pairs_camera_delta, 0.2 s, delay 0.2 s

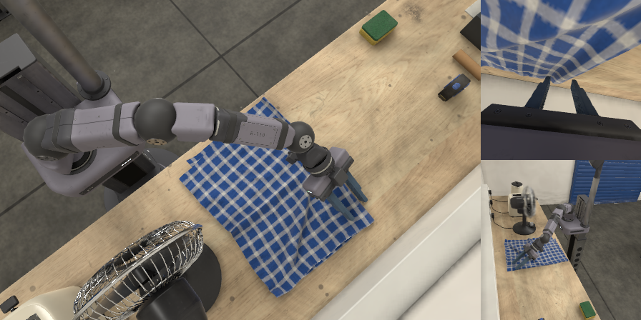R 298 121 895, 62 63 47, 63 -76 19, 50. Camera 926, 0 -26 -97

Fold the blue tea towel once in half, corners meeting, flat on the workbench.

position x=+1 y=+1 z=+8
